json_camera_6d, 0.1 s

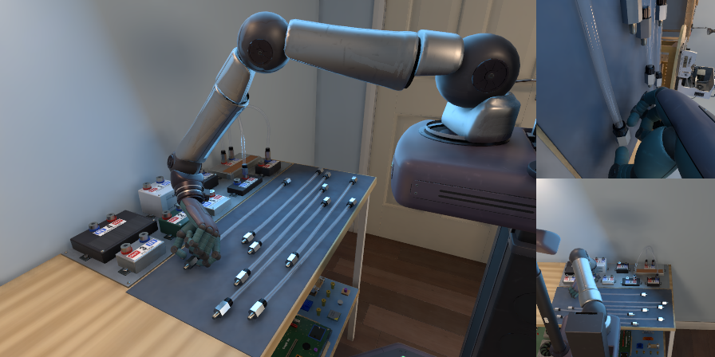R -169 183 688, -37 89 -28, 90 26 -36, 16, tips 17 25 106, 17 69 107, 6 44 74, -10 40 66, -22 39 60. Base. Camera 451, -3 -91 -40
{"arm": {"position": [-0.169, 0.183, 0.688], "rotation": [0.243, 0.383, 0.891, 0.898, 0.258, -0.356], "gripper": 0.016, "thumb": [0.017, 0.025, 0.106], "index": [0.017, 0.069, 0.107], "middle": [0.006, 0.044, 0.074], "ring": [-0.010, 0.040, 0.066], "little": [-0.022, 0.039, 0.060]}, "base": [0.000, 0.000, 0.000]}

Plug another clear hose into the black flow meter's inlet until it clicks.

{"arm": {"position": [-0.170, 0.187, 0.690], "rotation": [0.239, 0.380, 0.894, 0.897, 0.265, -0.352], "gripper": 0.016, "thumb": [0.017, 0.025, 0.106], "index": [0.017, 0.069, 0.107], "middle": [0.006, 0.044, 0.074], "ring": [-0.010, 0.040, 0.066], "little": [-0.021, 0.039, 0.059]}, "base": [0.000, 0.000, 0.000]}
